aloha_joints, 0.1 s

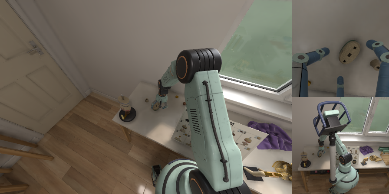R joints -4 45 100 -1 30 -37, 503 33 69, 0 0 -100, 75 66 0, 102, tips 0 -36 147, 61 35 147, -61 35 147. Torso joints 304. Base. Camera 45 203 790, 61 -6 -79, -10 -99 0
[-0.062, 0.783, 1.737, -0.010, 0.521, -0.650, 0.72, 0.000, -0.036, 0.147, 0.061, 0.035, 0.147, -0.061, 0.035, 0.147, 0.304, 0.000, 0.000, 0.000]

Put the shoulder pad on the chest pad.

[-0.064, 0.801, 1.728, -0.012, 0.513, -0.647, 0.72, 0.000, -0.036, 0.147, 0.061, 0.035, 0.147, -0.061, 0.035, 0.147, 0.304, 0.000, 0.000, 0.000]
